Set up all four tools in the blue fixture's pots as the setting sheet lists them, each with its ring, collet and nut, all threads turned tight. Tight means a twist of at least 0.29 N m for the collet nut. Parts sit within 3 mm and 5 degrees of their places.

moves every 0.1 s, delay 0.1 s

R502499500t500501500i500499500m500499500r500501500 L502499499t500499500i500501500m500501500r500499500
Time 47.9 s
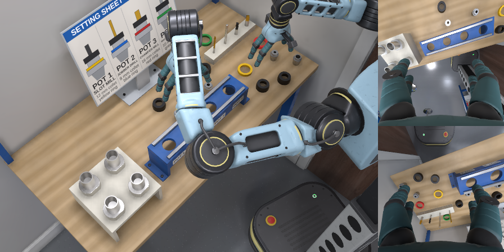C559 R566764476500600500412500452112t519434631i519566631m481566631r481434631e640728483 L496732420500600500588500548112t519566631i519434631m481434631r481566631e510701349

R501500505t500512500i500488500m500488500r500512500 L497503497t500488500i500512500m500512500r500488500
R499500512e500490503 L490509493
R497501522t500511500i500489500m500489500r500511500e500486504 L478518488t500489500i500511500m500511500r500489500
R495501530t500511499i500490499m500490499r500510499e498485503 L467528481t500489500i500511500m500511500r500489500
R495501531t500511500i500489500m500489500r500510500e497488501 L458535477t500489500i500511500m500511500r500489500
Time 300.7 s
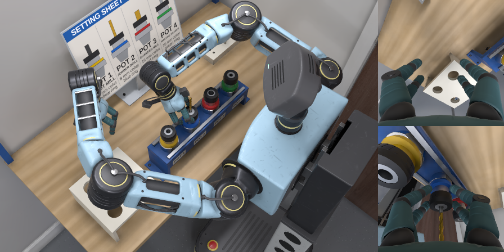C559 R496783429536593506484500599031t518476631i519524631m481528632r481471632e539723469 L430777414500600500600500493070t519543631i519457631m481457631r481543631e456720341

hold
Rt500491500i500509500m500466485r500535485
R502500500500500501500t500482500i500518500m500475490r500526490
Rm500477491r500524491
R501500500500499500500m500479493r500521492
Rm500482494r500519493
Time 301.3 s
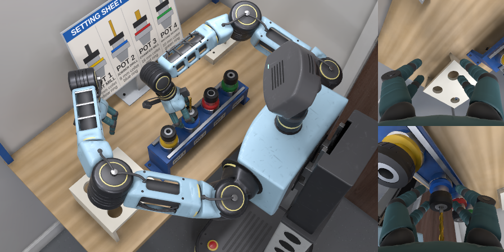C559 R496783429535593506483500599059t518462631i519537631m481529631r481471631e539723469 L430777414500600500600500493070t519543631i519457631m481457631r481543631e456720341

Rm500484495r500517494
Rm500486495r500515495
R501499500500499500500m500489496r500513496
Rm500491497r500511497
Rm500493498r500509498
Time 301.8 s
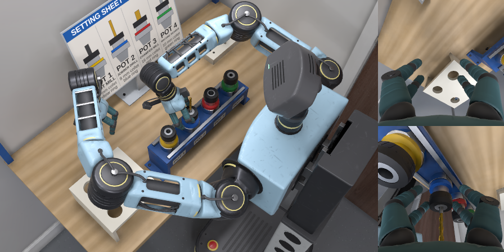C559 R496784429536593507481500598067t518459631i519541631m481529630r481470630e539723469 L430777414500600500600500493070t519543631i519457631m481457631r481543631e456720341

Rm500496499r500506498
R501499501500499501500m500498500r500504499
Rm500500501r500502499
Rm500502501r500500501
R502498500500502500500m500505501r500498500
R502496500500503500500m500508501r500497501
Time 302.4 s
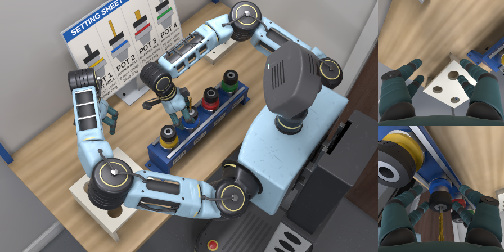C559 R495784429535593507480500598067t518459631i519542631m481531630r481468630e539723469 L430777414500600500600500493070t519543631i519457631m481457631r481543631e456720341

R502489500500503500500m500509500r500495500
R504481500500502500500m500508500r500492501
R514470501r500492500
R527462502
R540461506r500497500e527477521
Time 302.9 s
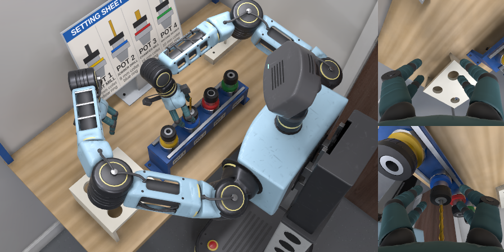C559 R496778429535593506483500599067t518459631i519542631m481541631r481461631e540721470 L430777414500600500600500493070t519543631i519457631m481457631r481543631e456720341

R548466514e534479527
R545476530e539486532
R538485546e544489533
R528493560e545492530
R521499568500498500500e544498529
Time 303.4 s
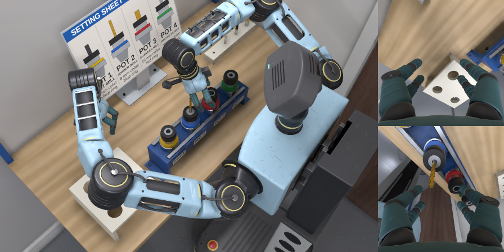C559 R512766437534594506483499599067t518459631i519542631m481542631r481458631e554713481 L431776414500600500600500493070t519543631i519457631m481457631r481543631e456720341

R515503572499493502500e544500525
R511505574499488505500e544501522
R509507574499485507500e543505520
R509507575499484508500e542511520
R510509575498484508500e541516519
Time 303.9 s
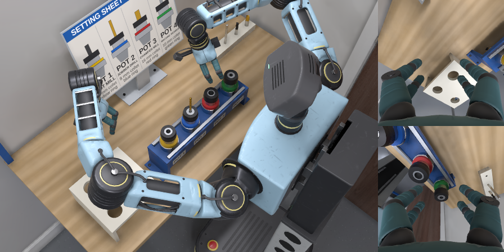C559 R517767465529595507474501597067t518459631i519542631m481542631r481458631e572713491 L430777414500600500600500493070t519543631i519457631m481457631r481543631e456720341

R512510574498483508500e540518517
R514511574498483508500e539519514
R516512573497483508500e537519511
R519513573497483508500
R522514572497483507500
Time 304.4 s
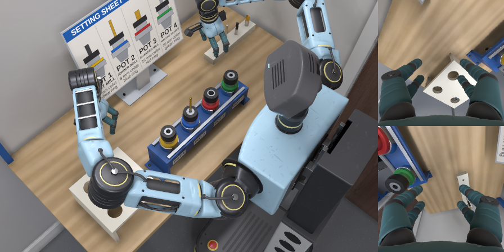C559 R521771495517598508453501588067t518459631i519542631m481542631r481458631e589719498 L431777414500600500600500493070t519543631i519457631m481457631r481543631e456720341

R525516571497483507500
R528518569496484507500
R530520567496484507500
R531521563496484506500
R527523554497486505500
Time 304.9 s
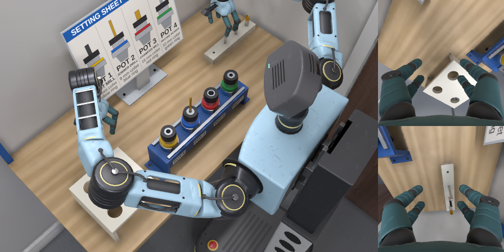C559 R530777523505600503434501575067t518459631i519542631m481542631r481458631e601728500 L431776414500600500600500493070t519543631i519457631m481457631r481543631e456720341

R522523543497489504500
R515520529
R510515517
R505509508
hold
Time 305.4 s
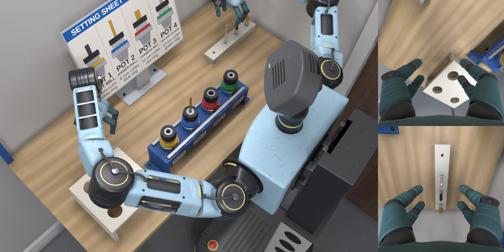C559 R538786539500600499424501565067t518459631i519542631m481542631r481458631e604733500 L431776414500600500600500493070t519543631i519457631m481457631r481543631e456720341

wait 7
R500499498
hold
hold
R500499498
hold
hold
hold
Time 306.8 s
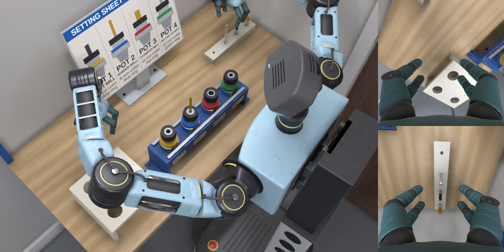C559 R538787540500600499424500565067t518459631i519542631m481542631r481458631e604733501 L431776414500600500600500493070t519543631i519457631m481457631r481543631e456720341

R500508499t500512500i500488500m500488500r500512500
R500518498501499500500
R500531498t500512500i500488500m500488500r500512500
R500538498t500510500i500488500m500488500r500512500
R501539498t500509498i500487497m500487497r500513497e497507501
R501534498t500504500i500496500m500496500r500504500
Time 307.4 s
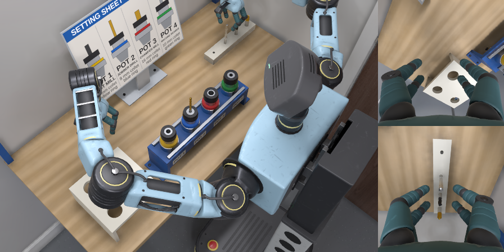C559 R538795540500600500424500565040t518473631i519528631m481529631r481471631e604735501 L431776414500600500600500493070t519543631i519457631m481457631r481543631e456720341

R501526498t500509497i500487496m500487496r500513496
R501518498t500518493i500473488m500474489r500526489
R500510499t500504500i500493499m500494499r500506499
Rt500492504i500510504m500510504r500490504
Rt500488504i500517506
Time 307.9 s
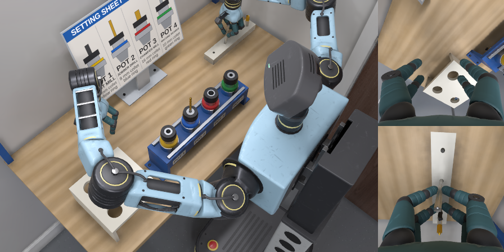C559 R538806540500600500424500565005t518487627i519508626m481507625r481493625e604737501 L431776414500600500600500493070t519543631i519457631m481457631r481543631e456720341

Rt500493501i500512503
Rt500498500i500504501
hold
R501499499t500505500i500495500m500495500r500505500
R501499499500501500500i500494500
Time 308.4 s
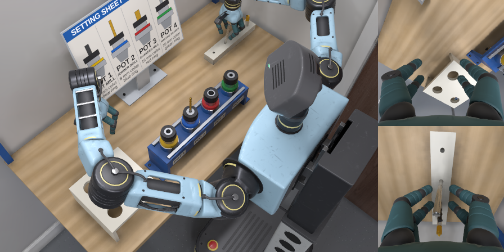C559 R538806540500600500424500565030t518477631i519523631m481522631r481478631e603737501 L431776414500600500600500493070t519543631i519457631m481457631r481543631e456720341

Rt500505500i500494500m500494500r500506500
R501499499t500505500i500494500m500495500r500505500
Rt500505500i500494500m500495500r500505500
R501499499500499500500t500505500i500494500m500495500r500505500
Rt500505500i500494500m500495500r500505500
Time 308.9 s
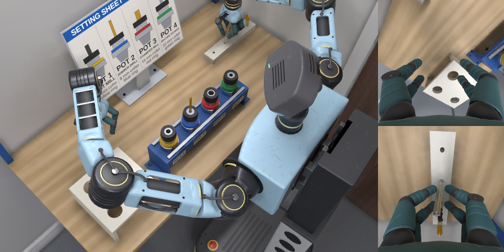C559 R538806540500600500424500565012t518485631i519514631m481514631r481486631e603737501 L431776414500600500600500493070t519543631i519457631m481457631r481543631e456720341

Rt500505500i500494500m500495500r500505500
R501499499500499500500t500505500i500494500m500495500r500505500
Rt500499500i500499500m500495500r500505500
Rt500502500i500497499
R500500499500499500500t500508497i500488495m500492496r500508496
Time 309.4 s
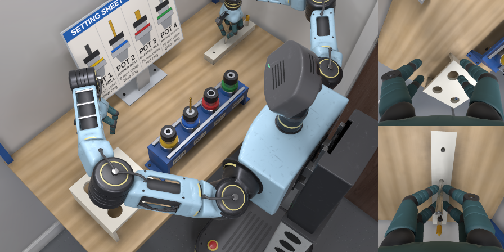C559 R538806540500600500423500564006t518488632i519510632m481507631r481492631e604737501 L431776414500600500600500493070t519543631i519457631m481457631r481543631e456720341

Rt500514494i500479490m500484491r500516491
Rt500517491i500474485m500478486r500522486
hold
Rt500516492i500474485
Ri500478487
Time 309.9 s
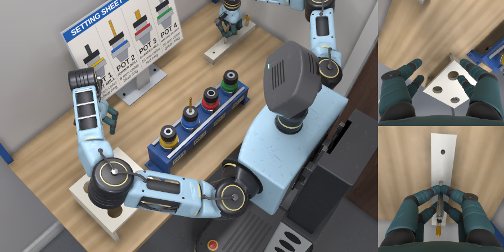C559 R537806539500600500423500563000t519495629i519504630m481505630r481495630e603738501 L430777414500600500600500493070t519543631i519457631m481457631r481543631e456720341

hold
R502500500
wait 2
Ri500478487
Rr500520488
Rt500507496i500484491m500485491r500514491
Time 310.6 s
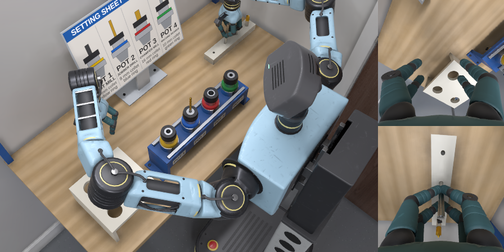C559 R537806539500600500423500564000t519495629i519505630m481505630r481495630e603737501 L430777414500600500600500493070t519543631i519457631m481457631r481543631e456720341

Rt500494500i500501498m500502498r500498498
Rt500484502i500516501m500516501r500485501
Rt500483502i500519501m500518501r500482501
Ri500519501m500515502r500485502
Ri500510501
Rt500499500i500502500r500497500
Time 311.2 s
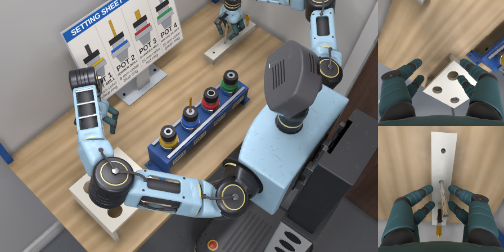C559 R538807539500600500423500564030t519477631i519523631m481522631r481478631e603738501 L431776414500600500600500493070t519543631i519457631m481457631r481543631e456720341

Rm500501500r500499500
Rt500501500i500497500r500501500
Ri500498500m500499500r500501500
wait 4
R500499499
hold
hold
R502499503t500504500i500495500m500495500r500505500
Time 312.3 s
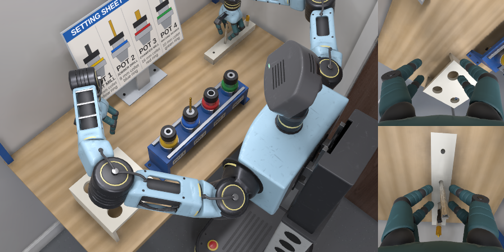C559 R538806539500600500423500564029t519477631i519523631m481522631r481477631e603738501 L431776414500600500600500493070t519543631i519457631m481457631r481543631e456720341

R504499507501501500500
R504499507t500504500i500495500m500495500r500505500
Rt500504500i500495500m500495500r500505500
R502499501500500500500t500504500i500495500m500495500r500505500
Rt500504500i500495500m500495500r500505500
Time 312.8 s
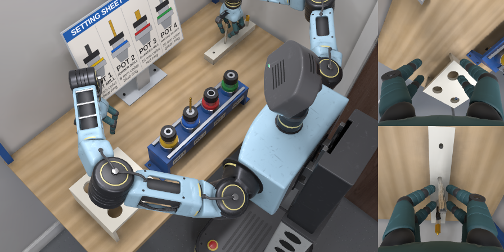C559 R539806542500600500423500564017t519483631i519516631m481516631r481484631e603738501 L431776414500600500600500493070t519543631i519457631m481457631r481543631e456720341

R501499499500499500500t500504500i500495500m500495500r500505500
Rt500504500i500495500m500495500r500505500
R500499499500499500500t500504500i500495500m500495500r500505500
R500499499500499500500t500502500i500497500m500495500r500505500
Rt500499500i500500499m500495500r500505500
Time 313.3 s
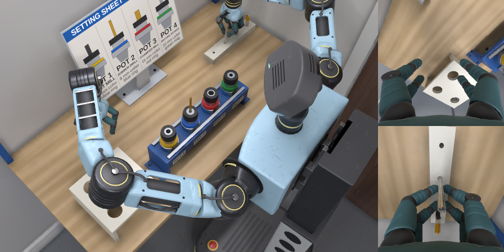C559 R539806542500600500423500563007t519488631i519511632m481509631r481491631e603738501 L431776414500600500600500493070t519543631i519457631m481457631r481543631e456720341

R501499499500499500500t500501500i500497499m500499500r500501500
Rt500507497i500488495m500491495r500508496
Rt500514494i500480490m500483490r500517490
Rt500517492i500475487m500478487r500522487
R500499498
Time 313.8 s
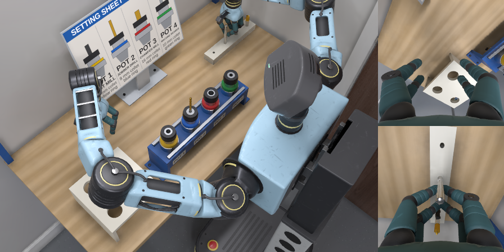C559 R539806542500600500422500563000t519493629i519504629m481505630r481494630e603738501 L431776414500600500600500493070t519543631i519457631m481457631r481543631e456720341

Rt500507497i500488494m500486493r500514493
Rt500496502i500500502m500499501r500501501
Rt500498501i500500501m500498499r500502499
Rt500501500i500497499m500495498r500505498
Rt500499499i500502499m500500498r500501498
Rt500492500i500511500m500509500r500491500
Rt500487501i500517501m500515500r500485500
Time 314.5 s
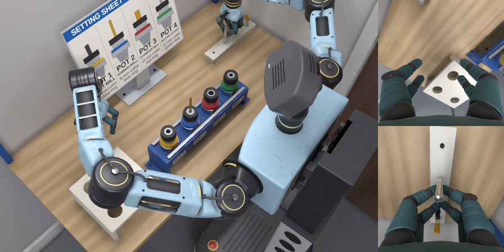C559 R539806542500600500422500563000t519491630i519505630m481506631r481493631e603738501 L431776414500600500600500493070t519543631i519457631m481457631r481543631e456720341

Ri500515501m500515501r500486501
hold
hold
Ri500502500r500498500
hold
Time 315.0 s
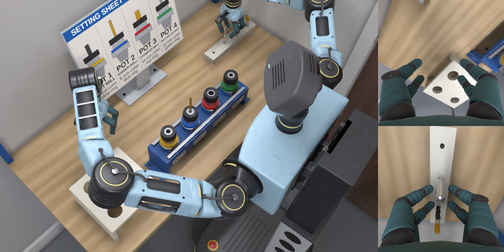C559 R539806542500600500422500563028t519478631i519522631m481522631r481478631e603738501 L431776414500600500600500493070t519543631i519457631m481457631r481543631e456720341

hold
R502499495t500505500i500495500m500495500r500505500
R503499492500501500500
R503499492t500505500i500495500m500494500r500505500
Rt500505500i500495500m500494500r500505500
R501499498500500500500t500505500i500495500m500494500r500505500
R500499499500499500500t500505500i500495500m500494500r500505500
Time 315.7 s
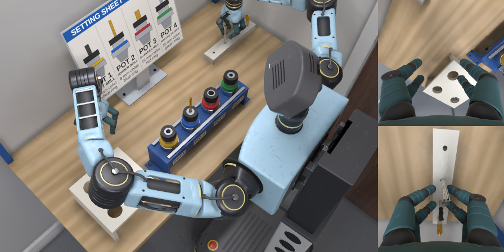C559 R539806540500600500423500563017t519484631i519517631m481517631r481483631e605738501 L431776414500600500600500493070t519543631i519457631m481457631r481543631e456720341

Rt500505500i500495500m500494500r500505500
Rt500505500i500495500m500494500r500505500
R501499499500499500500t500505500i500495500m500494500r500505500
Ri500499500m500494500r500505500
R501499499500499500500t500500499r500505500
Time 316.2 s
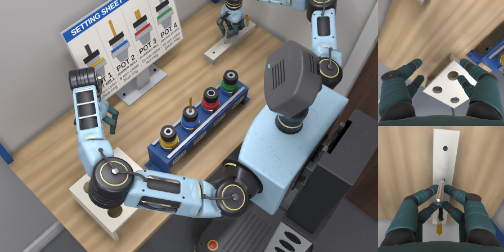C559 R539806540500600500422500562004t519491632i519511632m481508631r481490631e604738501 L431776414500600500600500493070t519543631i519457631m481457631r481543631e456720341

Rt500504498i500492497m500495497r500505498
Rt500510495i500483492m500486492r500514492
Rt500516492i500476487m500479486r500521487
R500499498i500476487m500478487r500522487
R499499496500499500500t500512494i500480489
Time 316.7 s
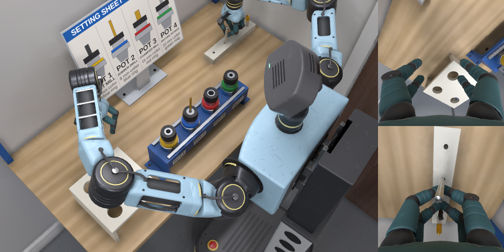C559 R540806540500600500421500562000t518497629i519506629m481504630r481494630e605738501 L431776414500600500600500493070t519543631i519457631m481457631r481543631e456720341

Rm500479487
hold
R500499498500500500500
Ri500479488
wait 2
Rt500511494i500481489m500481488r500519488
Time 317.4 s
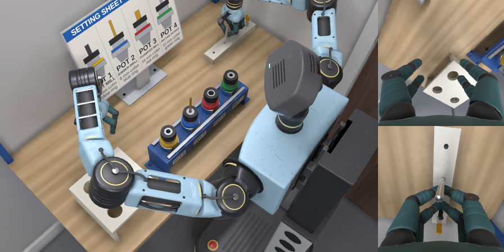C559 R540806540500600500421500562000t518496629i519506630m481504630r481494630e605738501 L431776414500600500600500493070t519543631i519457631m481457631r481543631e456720341

Rt500501498i500492495m500492495r500508495
Rt500488501i500508500m500510500r500491500
Rt500481502i500517501m500519501r500483501
Ri500518502
hold
Rt500497500i500505500m500505500
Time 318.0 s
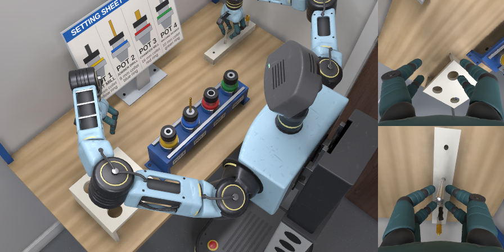C559 R539806540500600500421500562023t518480631i519519631m481518631r481481631e604738501 L431776414500600500600500493070t519543631i519457631m481457631r481543631e456720341

Rt501500500i500501500m500501500r500499500
Ri500499500
Rt500501500
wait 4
R501499500
hold
hold
R501499499
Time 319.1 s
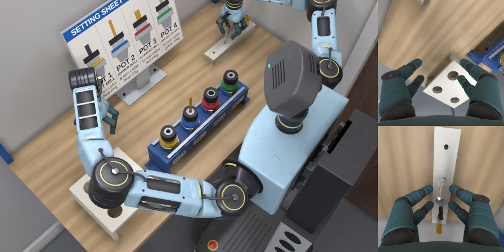C559 R540806540500600500421500562029t518478631i519523631m481523631r481477631e604738501 L431776414500600500600500493070t519543631i519457631m481457631r481543631e456720341

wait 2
R497499495t500505500i500495500m500495500r500505500
R494499492501501500500
R494499492t500505500i500495500m500495500r500505500
R496499495500500500500t500505500i500495500m500495500r500505500
Rt500505500i500495500m500495500r500505500
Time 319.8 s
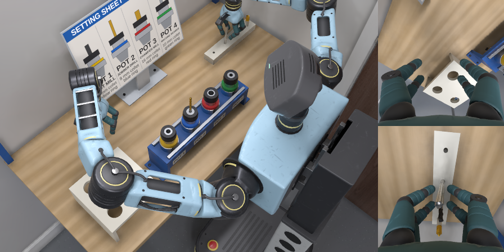C559 R538806539500600500422500562020t518482631i519518631m481518631r481482631e604738501 L431776414500600500600500493070t519543631i519457631m481457631r481543631e456720341

R500499499500499500500t500505500i500495500m500495500r500505500
Rt500505500i500495500m500495500r500505500
R500499499500499500500t500505500i500495500m500495500r500505500
Rt500505500i500495500m500495500r500505500
R500500499500499500500t500500499i500500499m500495500r500505500
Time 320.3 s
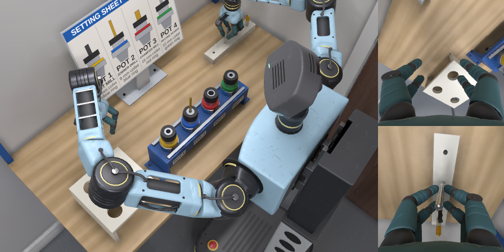C559 R538806539500600500421500561007t518489631i519513631m481511631r481489631e604738501 L431776414500600500600500493070t519543631i519457631m481457631r481543631e456720341

Rt500499499i500500499m500495500r500505500
R501500499500499500500t500503499i500497499m500499500r500501500
Rt500509497i500488496m500492496r500508496
Rt500514494i500479491m500483490r500517490
Rt500517492i500474487m500478487r500522487
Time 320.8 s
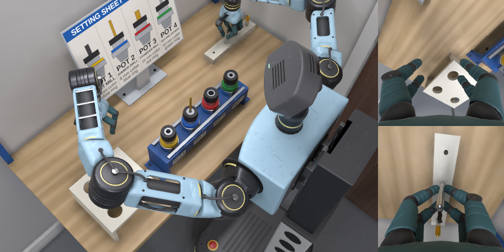C559 R538806539500600500420500560005t518491631i519512631m481506631r481494631e604738501 L431776414500600500600500493070t519543631i519457631m481457631r481543631e456720341

hold
Rm500480488r500520488
hold
R500499500t500509496i500484493m500489494r500511494
R500499502t500507497i500487495m500493496r500508496
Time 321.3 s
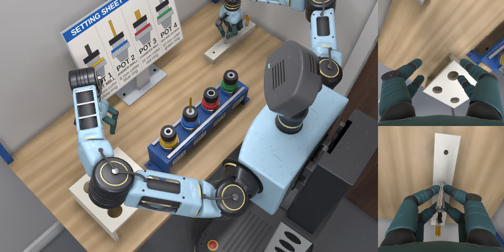C559 R538806539500600500420500560003t518492631i519511631m481505630r481495630e604738501 L431776414500600500600500493070t519543631i519457631m481457631r481543631e456720341

R499499502
Rm500492496r500508496
R500494500
R500486499
R500474496501498500500
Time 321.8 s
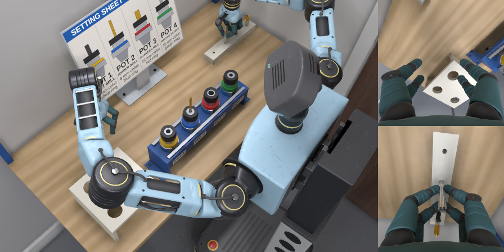C559 R538806540500600500420500560005t518491631i519512632m481506630r481494630e603738501 L431776414500600500600500493070t519543631i519457631m481457631r481543631e456720341

R500463489500496500500
R499456477500492500500t500508497i500485494m500490496r500509496
R499454463500489500500t500510496i500483492m500488494r500512494
R498454452500486500500t500511495i500480491m500486493r500514493
R498455446500484500500t500513494i500478489m500484491r500516491e512488496
